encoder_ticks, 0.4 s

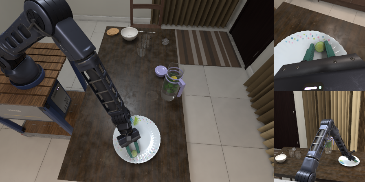R joints 13 52 -13 102 68 -21 143, 879 -488 26, 35 -62 -70, -82 -57 10, 35. Camera 906 -656 878, -4 55 -83, 100 8 0
2192,2635,1904,3210,2817,1810,3674,35

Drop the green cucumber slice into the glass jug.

2156,2581,1877,3224,2902,1841,3584,33
